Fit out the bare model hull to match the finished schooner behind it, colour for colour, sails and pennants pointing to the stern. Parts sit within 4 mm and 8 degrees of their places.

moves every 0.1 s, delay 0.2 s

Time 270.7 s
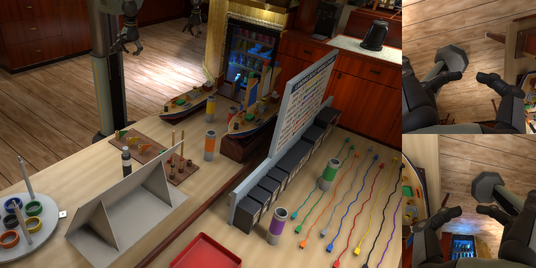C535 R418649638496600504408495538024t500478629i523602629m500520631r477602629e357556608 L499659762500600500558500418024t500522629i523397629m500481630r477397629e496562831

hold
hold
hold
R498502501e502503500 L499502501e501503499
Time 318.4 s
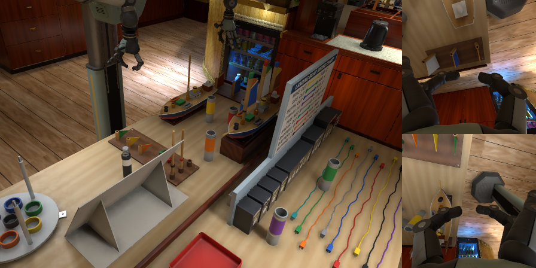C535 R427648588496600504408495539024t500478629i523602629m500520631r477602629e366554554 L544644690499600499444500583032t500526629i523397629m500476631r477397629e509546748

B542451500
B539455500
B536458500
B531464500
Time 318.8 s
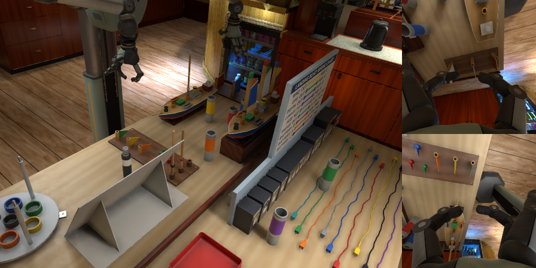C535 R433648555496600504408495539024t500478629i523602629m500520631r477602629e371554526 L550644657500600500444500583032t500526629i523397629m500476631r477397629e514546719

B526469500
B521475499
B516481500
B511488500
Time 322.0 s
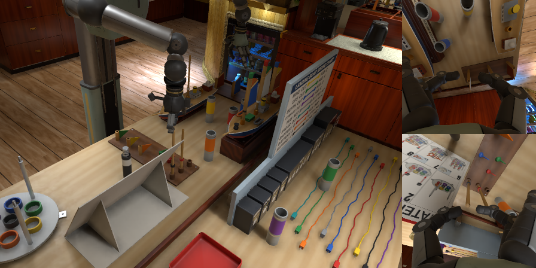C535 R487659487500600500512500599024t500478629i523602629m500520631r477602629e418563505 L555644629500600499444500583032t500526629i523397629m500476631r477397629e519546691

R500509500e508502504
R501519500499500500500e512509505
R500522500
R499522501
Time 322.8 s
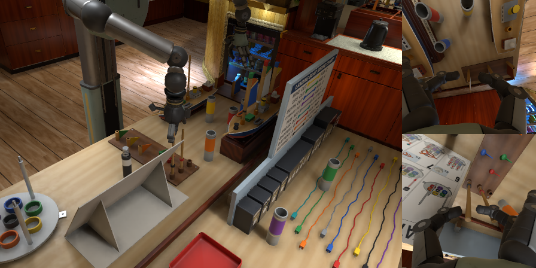C535 R487670487500600500513500599024t500478629i523602629m500520631r477602629e420569506 L555644629500600500444500583032t500526629i523397629m500476631r477397629e519546691

hold
hold
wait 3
R498499501
hold
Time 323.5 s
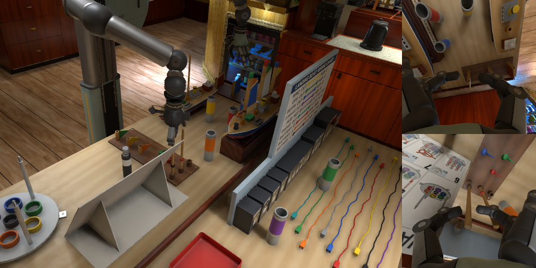C535 R487673487500600499513501599024t500478629i523602629m500520631r477602629e421570506 L555644629500600499444500583032t500526629i523397629m500476631r477397629e519546691

hold
R498499501t500502500m500498500
R497499502501499500500t500503500m500497499
Rt500505498i500496503m500494497r500497503
R498499501500500500500t500503500i500500499m500497500r500501500
Rt500504501i500501499m500496501
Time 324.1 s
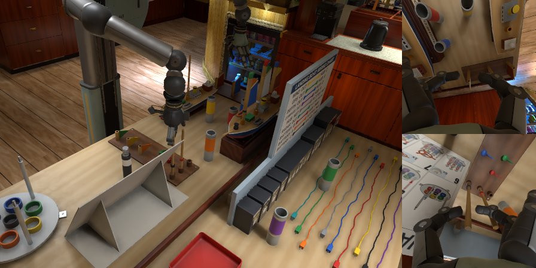C535 R487673487500600500512500599020t500480629i523602629m500518630r477602629e420570506 L555644629500600499444500583032t500526629i523397629m500476631r477397629e519546691

Rt500503501m500497502
Rt500503500m500496500
Rt500504500m500495500
Rt500504500m500495500
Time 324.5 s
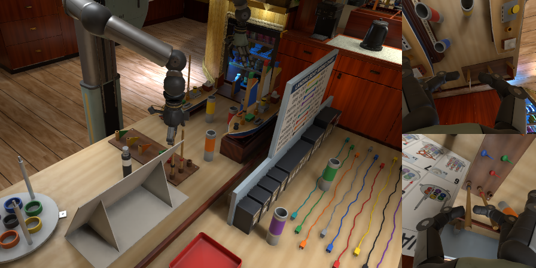C535 R487673487500600500512500599012t500484629i523603629m500514631r477602630e420570506 L555644629500600499444500583032t500526629i523397629m500476631r477397629e519546691

Rt500504500m500495500
Rt500504500m500495500
Rt500504500m500495500
Rt500504500
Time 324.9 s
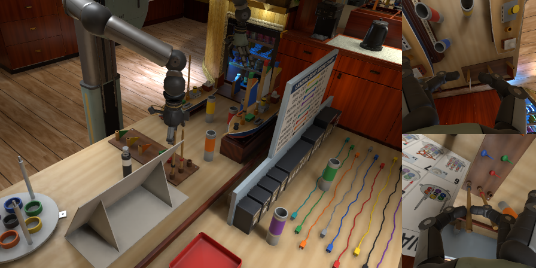C535 R487673487500600500512500599003t500488629i523603629m500508631r477601630e420570506 L555644629500600499444500583032t500526629i523397629m500476631r477397629e519546691

Rt500505500
Rt500501498m500497498r500501499
Rt500504497i500496504m500492495r500499501
Rt500506495i500494505m500488492r500496504
Rt500507496i500494505m500488493r500493506
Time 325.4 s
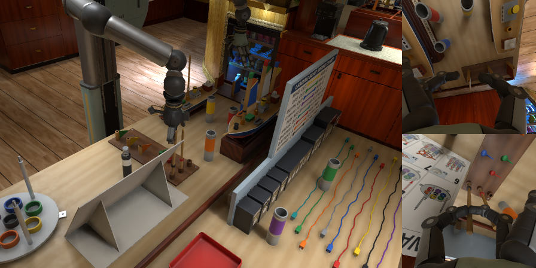C535 R487673487500600500512500599000t500491629i523603629m500506631r477601631e420570506 L555644629500600499444500583032t500526629i523397629m500476631r477397629e519546691

Ri500494505r500492506
R499497501i500494505
R499489501i500493505r500494504
R499481501i500493505r500494504
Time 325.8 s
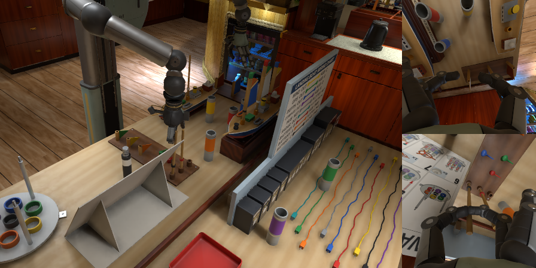C535 R487673487500600500512500599000t500492629i523596635m500504630r477594637e420570506 L555644629500600499444500583032t500526629i523397629m500476631r477397629e519546691

R499476501r500493504
R498477501i500495503
R498485501i500497502r500496502
Rr500495502
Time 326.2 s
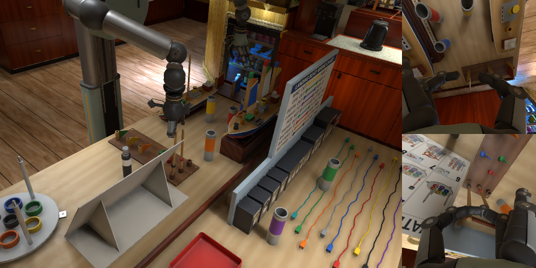C535 R487665487500600500512500599000t500492629i523589640m500504630r477586641e419567505 L555644629500600499444500583032t500526629i523397629m500476631r477397629e519546691

Ri500498501r500495502
Rt500503498i500496502m500494497r500493503
Rt500500499i500499500m500498499r500497501
R499499501i500502499r500503498
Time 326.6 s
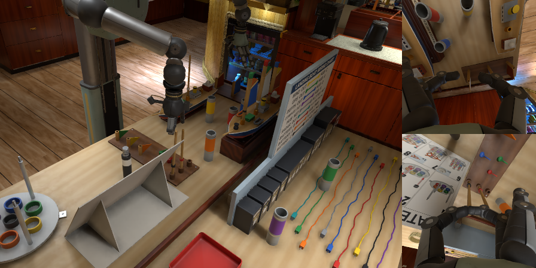C535 R486663487500600500512500599000t500492629i523586642m500504630r477581644e418565505 L555644629500600499444500583032t500526629i523397629m500476631r477397629e519546691

R503495501t500499499i500504497m500500499r500507497
R509489500500501500500t500494500i500509494m500507500r500514493
R510488500t500489501i500511492m500515500r500514491
Rt500488501i500513491m500516500r500515490
R500498501t500491500i500511491r500512491
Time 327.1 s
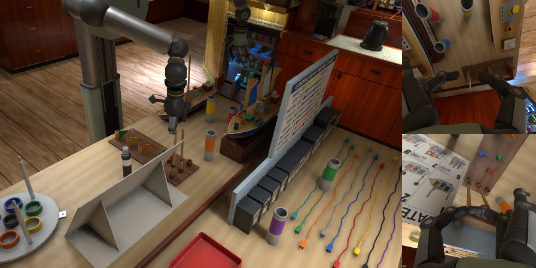C535 R488661487500600500513500599000t500489629i523588640m500506631r477586641e420564506 L555644629500600500444500583032t500526629i523397629m500476631r477397629e519546691

Rm500505500
Rr500503497 L498499500
Rt500499500
Rr500501499
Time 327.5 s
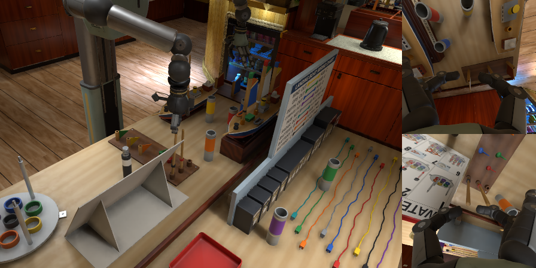C535 R490659487500600500513500599024t500478629i523601630m500521631r477601631e422564507 L555644629500600499444500583032t500526629i523397629m500476631r477397629e519546691

Rt500501500m500499500r500503497
hold
Rt500501500
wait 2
R497509501
R496519502
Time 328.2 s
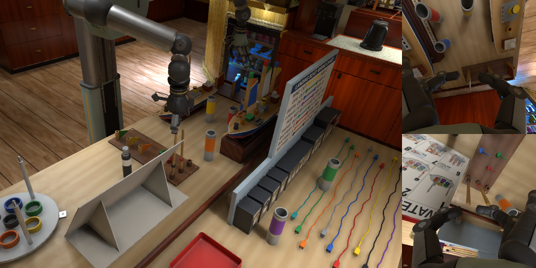C535 R490659487500600500513500599024t500478629i523603629m500520631r477601631e422564507 L555644629500600499444500583032t500526629i523397629m500476631r477397629e519546691

R497524501
R499523501
R499519501
R499514501
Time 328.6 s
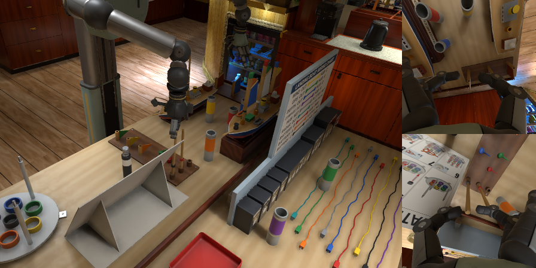C535 R489666487500600500513500599024t500478629i523603629m500520631r477601631e422568507 L555644629500600499444500583032t500526629i523397629m500476631r477397629e519546691

R498507501
hold
hold
R499499501
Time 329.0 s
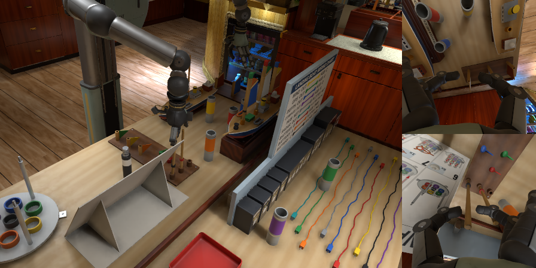C535 R490673487500600500513500599024t500478629i523603629m500520631r477601631e423571507 L555644629500600499444500583032t500526629i523397629m500476631r477397629e519546691

Rt500501500m500498500r500502498
Rt500504500m500495500
hold
Rt500504500m500495500
Rt500504500m500495500
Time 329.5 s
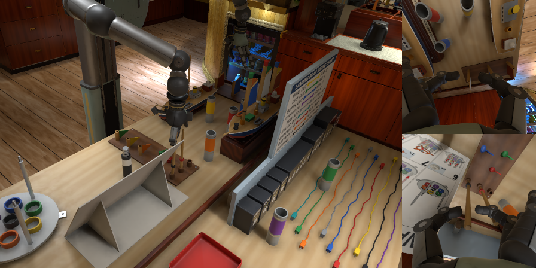C535 R490673487500600500513500599019t500480629i523603629m500517631r477600632e423572507 L555644629500600499444500583032t500526629i523397629m500476631r477397629e519546691

Rm500495500
Rt500504500m500495500
Rt500504500m500495500
Rt500504500m500495500
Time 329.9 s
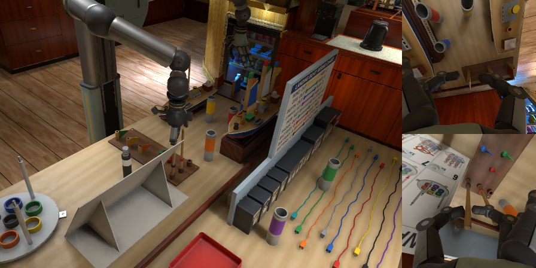C535 R490673487500600500513500599010t500484629i523603629m500512631r477600632e423571507 L555644629500600499444500583032t500526629i523397629m500476631r477397629e519546691

Rt500500499i500499501m500498499
Rt500503497i500497503m500494495r500500499
Rt500505496i500495505m500490493r500497503
Rt500506496i500494505r500494505
Rt500507497i500494505m500490495r500494504
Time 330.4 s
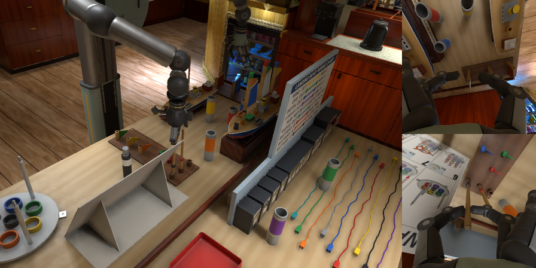C535 R490673487500600500513500599006t500485629i523602629m500509631r477599632e423571507 L555644629500600499444500583032t500526629i523397629m500476631r477397629e519546691

R499497501i500494505r500494504
R499489501i500493505r500496503
R498481501m500489494r500493504
R498477501i500494504e501486502
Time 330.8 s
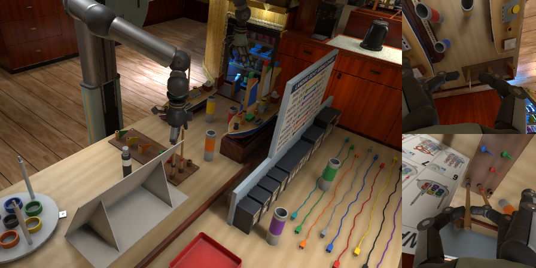C535 R490673487500600500513500599005t500486628i523596635m500509630r477593637e423571507 L555644629500600499444500583032t500526629i523397629m500476631r477397629e519546691

R498478501i500494504r500497502
R499484501i500494503r500496502
hold
Ri500498501r500497501
